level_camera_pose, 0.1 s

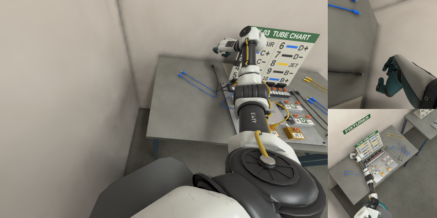R 399 381 701, 24 76 60, -88 -9 46, 12, tips 17 28 107, 17 66 108, 6 44 74, -10 40 66, -21 39 59. Base. Head -27 48. Camera 486, 6 84 55, 100 -7 0
R600595425524576560412491546012t500500500i500500500m500500500r500500500l500500500 B500500500 E500500

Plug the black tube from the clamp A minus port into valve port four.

R601605429532567567410500543012
